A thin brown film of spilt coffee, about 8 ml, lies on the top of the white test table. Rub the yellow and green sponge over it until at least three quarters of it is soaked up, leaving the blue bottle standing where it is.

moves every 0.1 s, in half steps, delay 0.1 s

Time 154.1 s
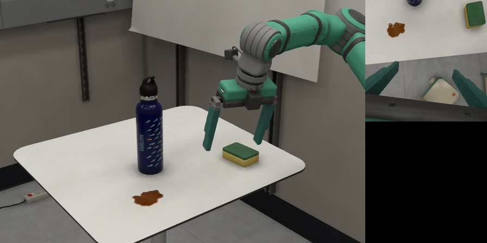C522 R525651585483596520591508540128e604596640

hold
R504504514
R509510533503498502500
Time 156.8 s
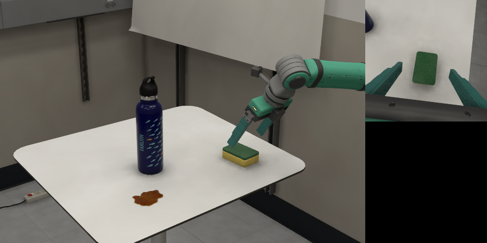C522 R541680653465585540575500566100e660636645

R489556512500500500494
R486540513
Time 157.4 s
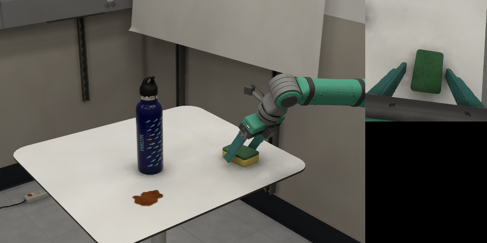C522 R538692656465585540575500566093e658645645

R503500502500500500460
R504500505500500500460
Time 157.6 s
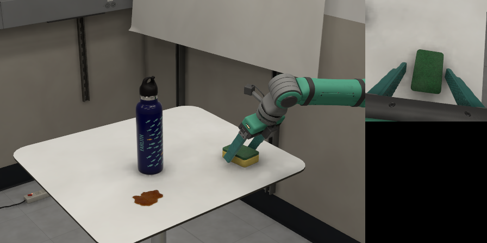C522 R538692656465585540575500566092e657645645

R502500504500500500471
hold
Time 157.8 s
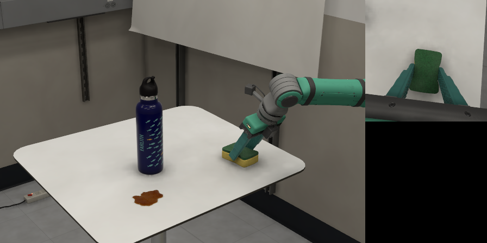C522 R538692656465585540575500566054e658645645

hold
hold
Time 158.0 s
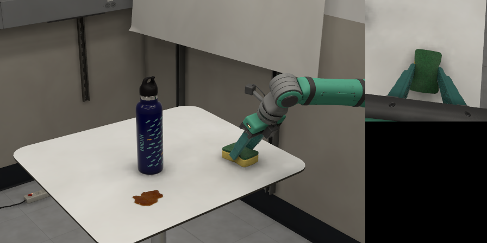C522 R538692656465585540575500566051e658645645

hold
R499500497
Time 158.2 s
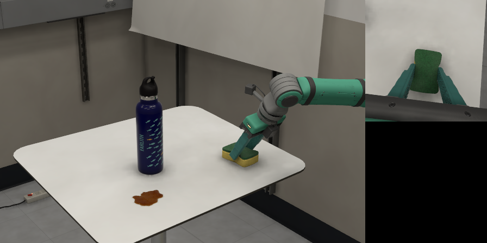C522 R539692657465585540575500566051e658645645

hold
hold
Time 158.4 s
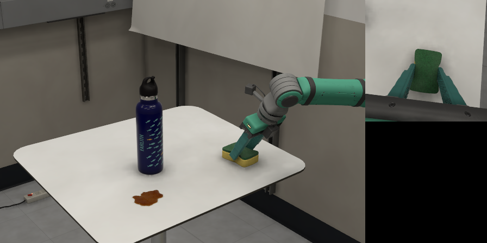C522 R538692656465585540575500566051e658645645

R500498500
R497482498
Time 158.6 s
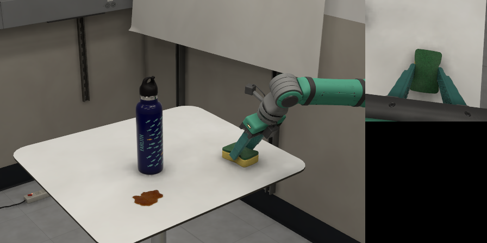C522 R538692656465585540575500566051e658645645

R492464491
R477454475
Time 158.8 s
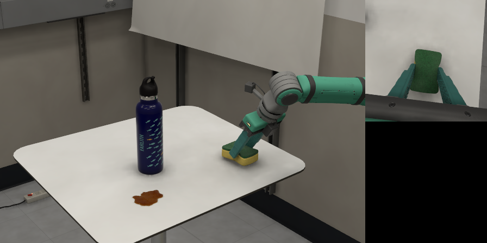C522 R538689656465585540575500566051e658644645

R459450458500498500500
R443456442500494500500e430458518
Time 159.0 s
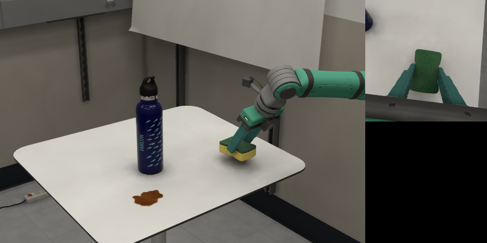C522 R535684653465585540575500566051e655641646

R434464430500492500500
R430476425500492500500
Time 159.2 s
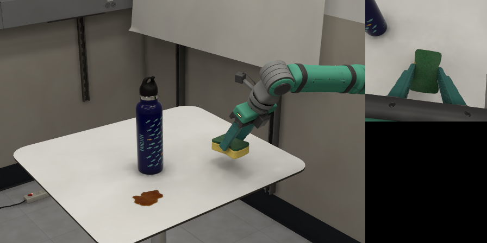C522 R528679646463585539573500568051e647636648

R426484423500492500500
R424490422500492500500
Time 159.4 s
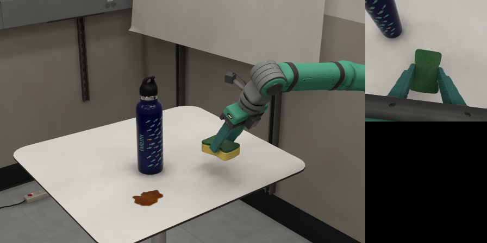C522 R520677637462585538571500570051e637633650

R424496422500490500500
R426502423500490500500
